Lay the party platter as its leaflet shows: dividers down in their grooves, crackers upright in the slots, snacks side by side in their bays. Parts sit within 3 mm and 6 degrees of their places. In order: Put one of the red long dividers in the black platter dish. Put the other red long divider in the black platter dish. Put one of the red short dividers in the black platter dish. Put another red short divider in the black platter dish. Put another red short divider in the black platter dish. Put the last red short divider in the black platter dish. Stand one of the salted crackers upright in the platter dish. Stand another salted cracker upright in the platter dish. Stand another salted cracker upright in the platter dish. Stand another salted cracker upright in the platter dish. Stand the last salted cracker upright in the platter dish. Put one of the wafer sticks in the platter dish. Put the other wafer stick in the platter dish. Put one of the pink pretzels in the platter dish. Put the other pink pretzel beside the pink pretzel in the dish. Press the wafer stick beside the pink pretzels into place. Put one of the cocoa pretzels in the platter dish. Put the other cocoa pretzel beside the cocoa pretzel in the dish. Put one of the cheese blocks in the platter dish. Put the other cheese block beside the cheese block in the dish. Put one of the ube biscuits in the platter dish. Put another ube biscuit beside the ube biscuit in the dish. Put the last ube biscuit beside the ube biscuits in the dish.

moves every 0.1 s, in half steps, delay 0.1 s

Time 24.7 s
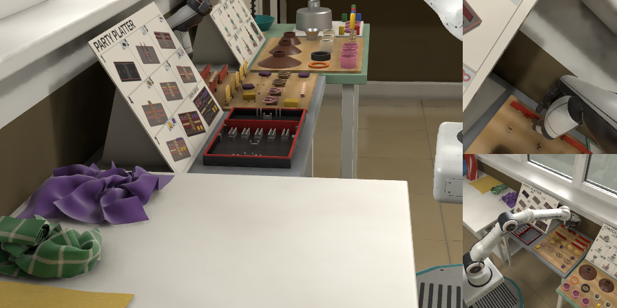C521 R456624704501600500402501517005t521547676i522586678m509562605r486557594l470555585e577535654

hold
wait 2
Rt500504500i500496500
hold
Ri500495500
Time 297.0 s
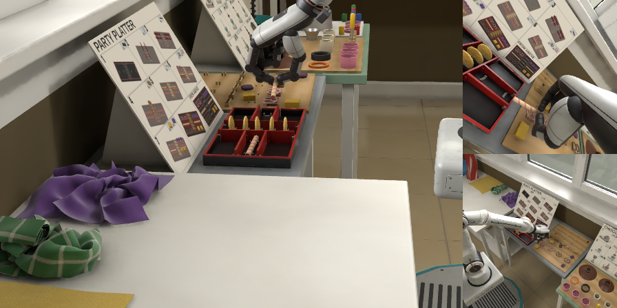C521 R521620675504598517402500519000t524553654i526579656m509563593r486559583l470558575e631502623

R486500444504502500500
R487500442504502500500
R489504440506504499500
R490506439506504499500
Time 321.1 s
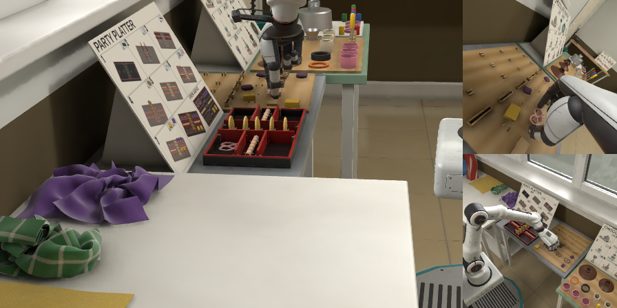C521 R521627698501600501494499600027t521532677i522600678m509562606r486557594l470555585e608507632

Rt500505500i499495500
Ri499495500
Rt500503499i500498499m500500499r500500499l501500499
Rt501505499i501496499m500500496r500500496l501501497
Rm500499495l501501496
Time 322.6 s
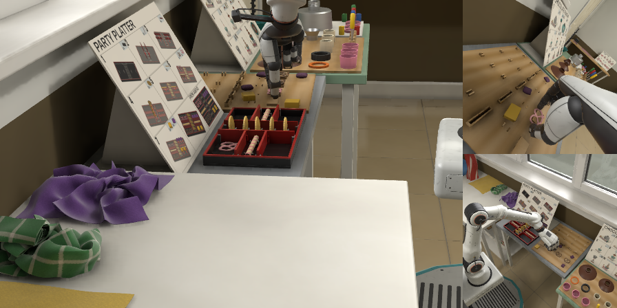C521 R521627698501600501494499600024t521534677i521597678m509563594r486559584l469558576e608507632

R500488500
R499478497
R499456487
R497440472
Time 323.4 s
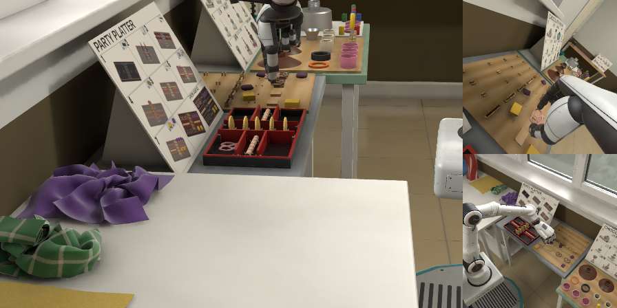C521 R518614687500600503495497600024t521535677i521597678m509563594r486559584l469558576e614505626

R486500396
R483502397501500498500
R480502399
R478502398498500499500
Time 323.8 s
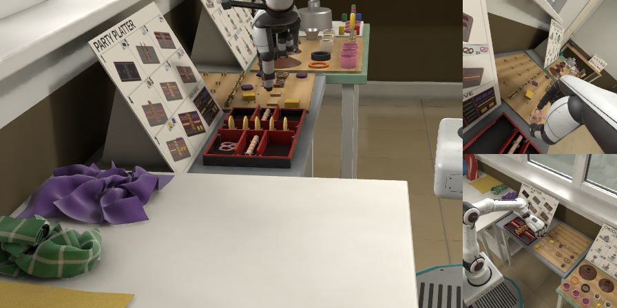C521 R515613665501600506496494600024t521535677i521597678m509563594r486559584l469558576e614505622

R475502398499502497500
R471500401
R467502400500500500500
R465502403500500500500
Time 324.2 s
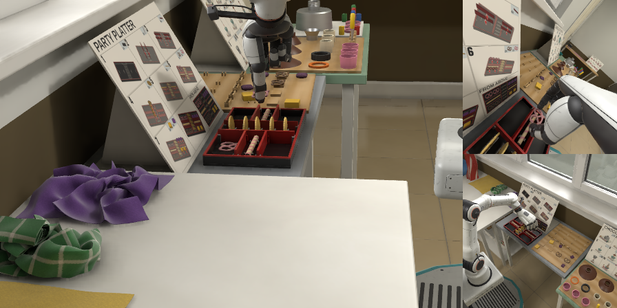C521 R509613643502600507497493600024t521535677i521597678m509563594r486559584l469558576e607507617

R462500404
R459500405500500500500
R458502406501500498500
R460508410501500498500
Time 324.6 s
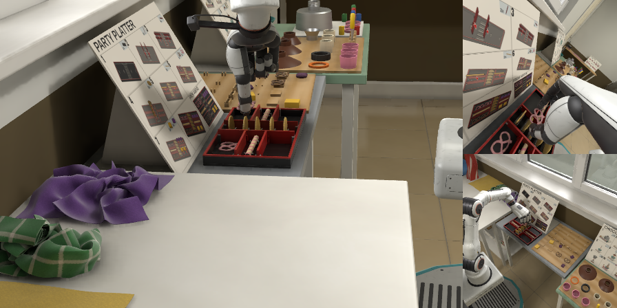C521 R501613622502600509497491600024t521535677i521597678m509563594r486559584l469558576e597511610

R464522420
R469536430
R479542448499500502500
R489542465
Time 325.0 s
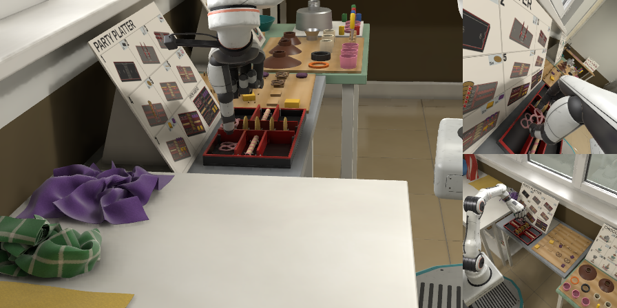C521 R492617604503599511497489599024t521535677i521597678m509563594r486559584l469558576e586519601

R496526483
R499508494
hold
hold
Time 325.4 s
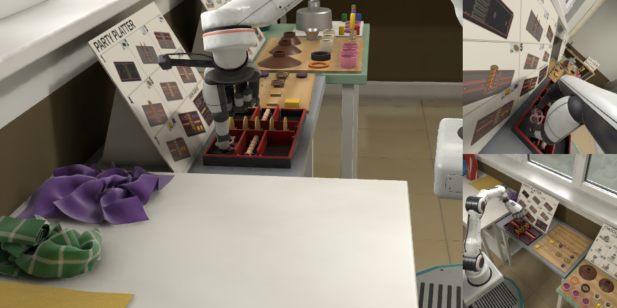C521 R491623599502599511498489599024t521535677i521597678m509563594r486559584l469558576e583523598

hold
R503504502496500502500
R504512500493498503500
R502514501
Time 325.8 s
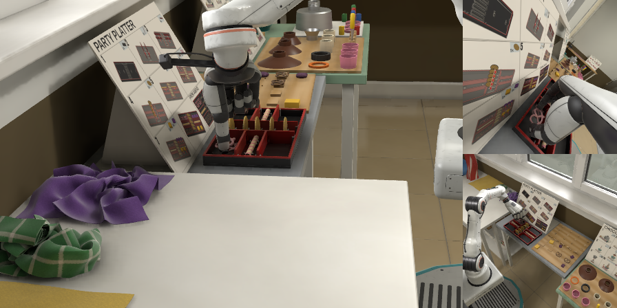C521 R491624599501600509497491600024t521535677i521597678m509563594r486559584l469558576e583522598

R502510501
R502504501499500502500
hold
R502498501
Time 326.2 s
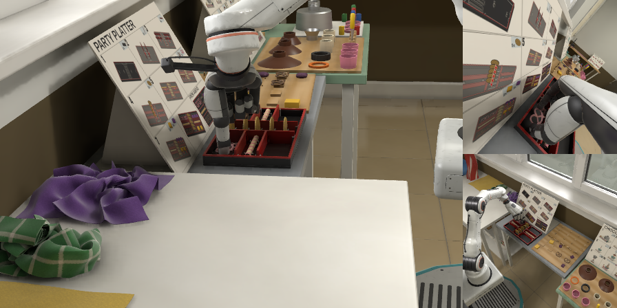C521 R491626599500600508497492600024t521535677i521597678m509563594r486559584l469558576e584522598

hold
Rt500505499i501496499
Rt500502500i500499500
Rt500499500i500501500
Rt500498500i500501500
Rt500498500i500502500
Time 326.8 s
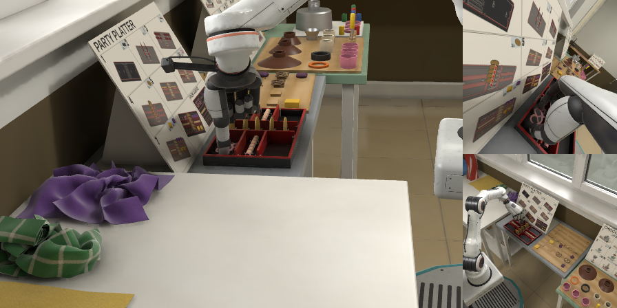C521 R490626599500600508497493600025t521534677i521598678m509563594r486559584l469558576e584522598

Rt500497500i500502500
Rt500498500i500502500m500500502r500499502l500499501
Rm500499506r500499503l500499502
R503498499500502500500t501500500i500501500m500499508r500501505l500500504
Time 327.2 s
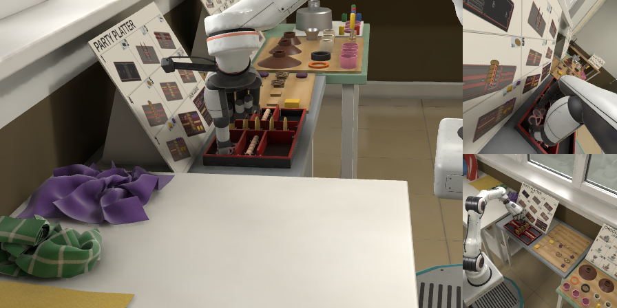C521 R490626599500600508497492600029t521531677i521600678m509563594r486559584l469558576e584522598

R503494499504508500500m499499508r500501505l500501504
R503490499507514500500m499500503r500501504l501500502
R501488498510520499500m500500503r500500503l501500502
R501488498513526499500m500500503r500499502
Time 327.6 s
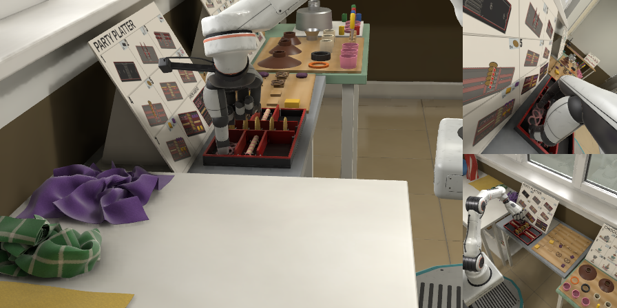C521 R491625599501599510502490599029t521531677i522602678m509561603r486559590l469558581e582524597

R501492498513524499500l500500502
R503494499511520498500r500499501l500499502
R503494499508516498500r500499501
R502496501506512499500r500499501l501499501
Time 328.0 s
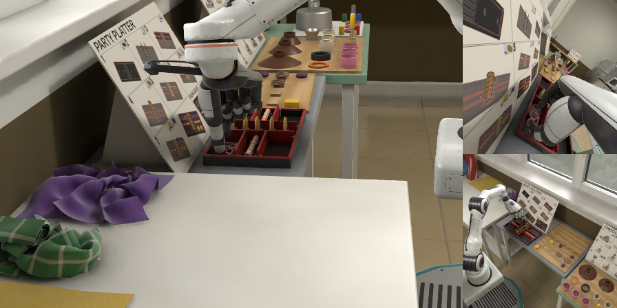C521 R491623599504598519519481596029t521531677i522602678m509561605r486558592l469557583e576531594

R502496501503506499500r500499501l501499501
R502498501503504499500r500499501
hold
R502498501500502500500
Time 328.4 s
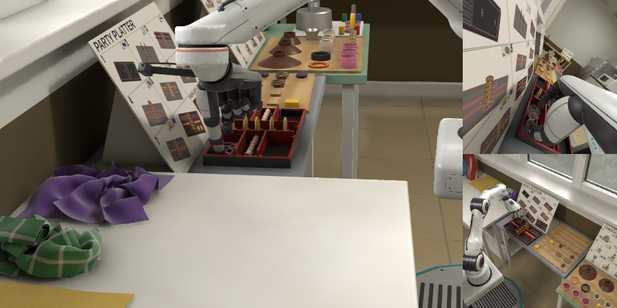C521 R491623599506598521525478594029t521531677i522602678m509561605r486557593l470556584e573534592

hold
hold
hold
Rt500506500i500495500
hold
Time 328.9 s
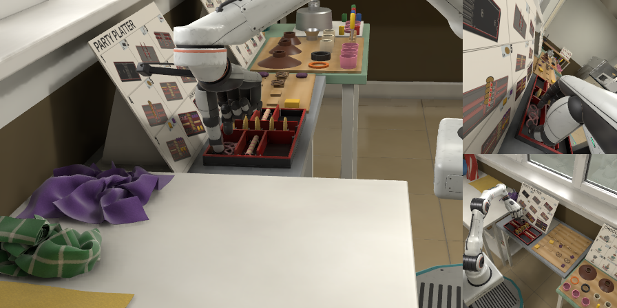C521 R491623599506597521526478594029t521531677i522602678m509561605r486557594l470556584e573534592

Rt500506500i500495500
Rt500505500i500495500
Rt500505500i500495500
Rt500505500i500494500
